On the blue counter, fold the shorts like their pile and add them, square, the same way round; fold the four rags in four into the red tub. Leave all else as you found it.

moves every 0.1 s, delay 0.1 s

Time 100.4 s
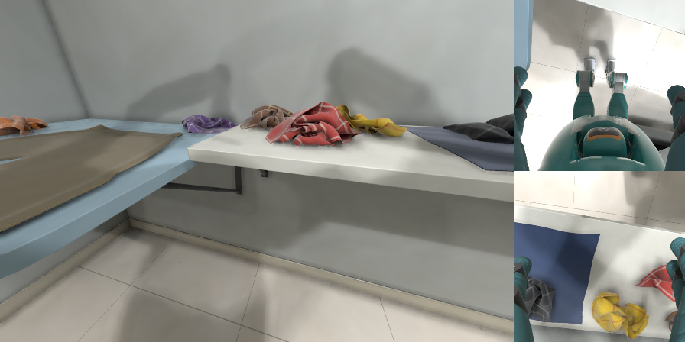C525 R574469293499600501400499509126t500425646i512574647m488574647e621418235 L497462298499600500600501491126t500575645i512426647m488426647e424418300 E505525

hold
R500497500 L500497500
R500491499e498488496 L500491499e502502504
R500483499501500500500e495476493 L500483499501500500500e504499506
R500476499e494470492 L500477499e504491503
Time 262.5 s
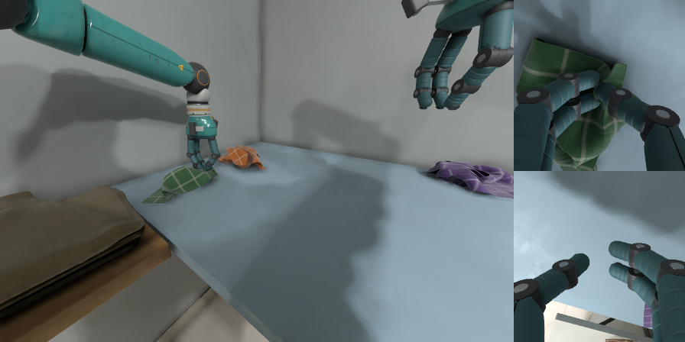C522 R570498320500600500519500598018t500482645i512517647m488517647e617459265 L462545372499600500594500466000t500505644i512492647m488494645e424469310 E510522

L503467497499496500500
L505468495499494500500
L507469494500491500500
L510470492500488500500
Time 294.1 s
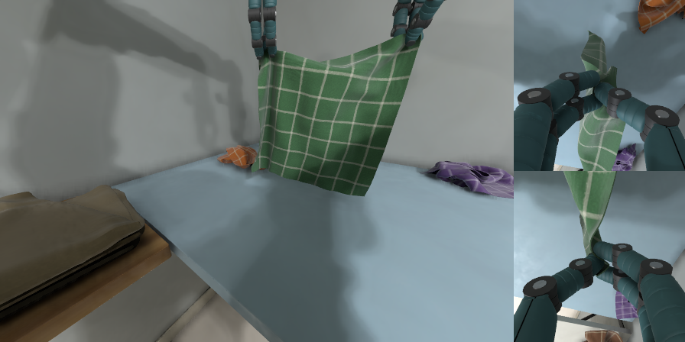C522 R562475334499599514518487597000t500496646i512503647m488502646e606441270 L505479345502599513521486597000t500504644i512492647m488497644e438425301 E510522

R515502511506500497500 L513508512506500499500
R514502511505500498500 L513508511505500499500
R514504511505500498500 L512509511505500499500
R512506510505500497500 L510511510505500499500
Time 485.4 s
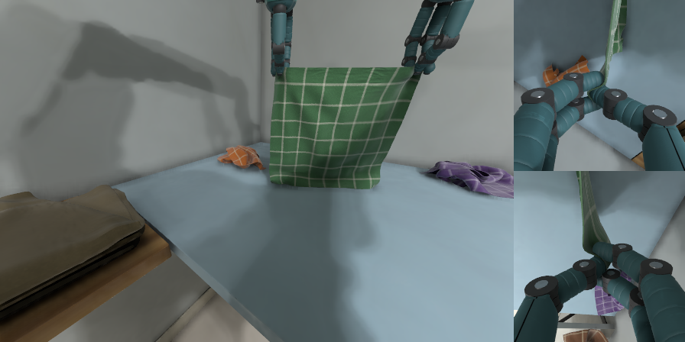C522 R574486341505596528518471594000t500501642i512502647m488491642e611434261 L512486352506596528483528406000t500499641i512496646m488498644e441439307 E510522

R497510479495500501500 L495509479495500501500
R497510478494500501500 L495509478495500501500
R497511479494500501500 L495511479494500502500
R497512480494500501500 L495512480494500502500
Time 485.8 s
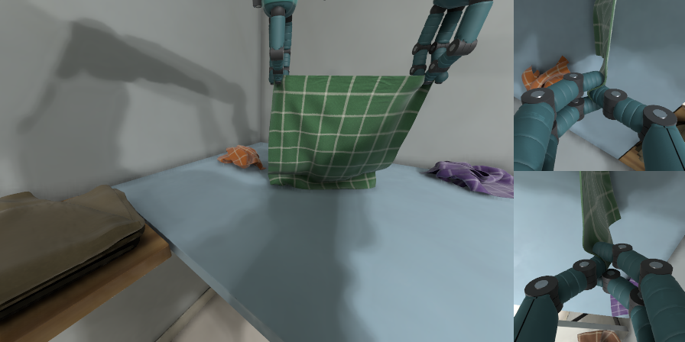C522 R573490332504598521518479596000t500501642i512502647m488491642e614435259 L510491343504598521482521404000t500499641i512496646m488498644e437440308 E510522

R498513480494501501500 L495513480494500501500
R498513479495501501500 L495513480494500501500t500482488
R497513479495500501500 L495513481495499501500
R497513480494500501500e503500496 L495513481495499502500
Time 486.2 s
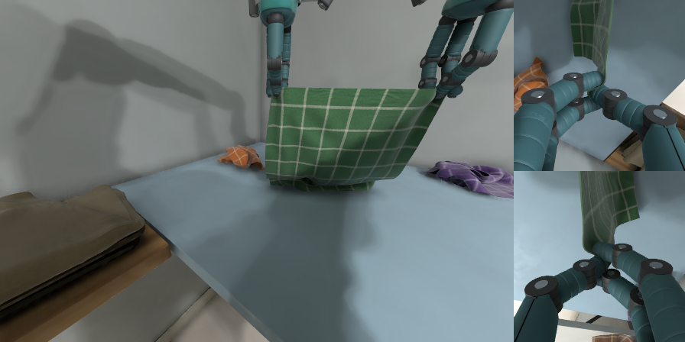C522 R571496323502599513518486597000t500501642i512502647m488491642e616436257 L509497335503599513482513403000t500499641i512496646m488498644e435442308 E510522

R498513480494500501500 L495513480494500502500
R498512480494500501500 L495513480494500501500
R497513480494500501500 L495513481494500501500
R497513480495500501500 L495513481495500501500
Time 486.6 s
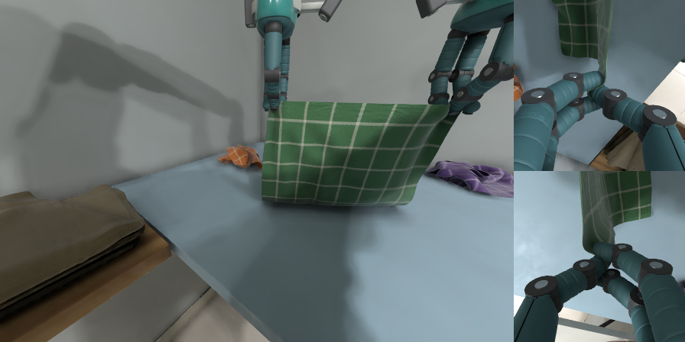C522 R570502314501600505518495598000t500501642i512502647m488491642e618437255 L507502326501600505482505402000t500499641i512496646m488498644e433445309 E510522

R498514481496501501500 L495514481496500501500e495503500
R498515481 L495515481
R497516481499500500500 L496515481
R497516481 L495516482
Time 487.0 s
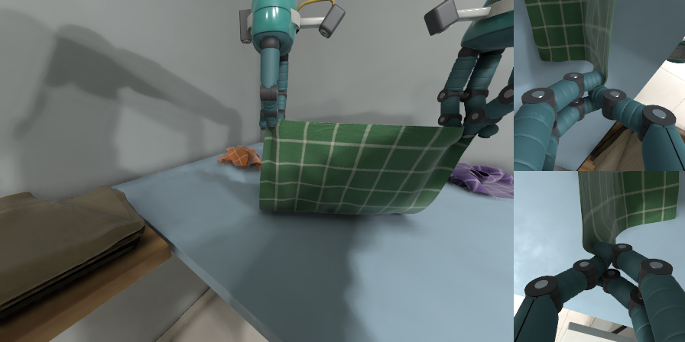C522 R568508306500600501519499598000t500501642i512502647m488491642e620439253 L505509317500600500482500402000t500498641i512496646m488498644e431447309 E510522

R498515481 L495516482
R498516481 L496516482i500520488
R497516481 L496516482
R498516481 L495516482
